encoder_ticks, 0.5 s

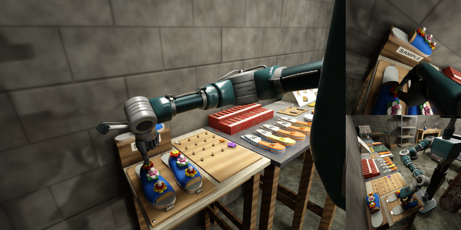R joints 76 -7 -92 81 40 -97 102, 523 198 107, 0 0 -100, 96 -27 0, 4, tips 14 33 124, 16 60 126, 7 45 63, -10 43 56, -22 42 51. Torso joints 722. Base. Camera 39 289 419, 87 -38 -32, -42 -90 -10
2913,1972,1004,2968,2506,950,3212,4,14,33,124,16,60,126,7,45,63,-10,43,56,-22,42,51,722,0,0,2048

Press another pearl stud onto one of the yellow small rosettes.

2923,1973,1016,2976,2513,936,3208,7,15,32,125,15,61,125,7,44,71,-10,41,63,-21,40,57,722,0,0,2048
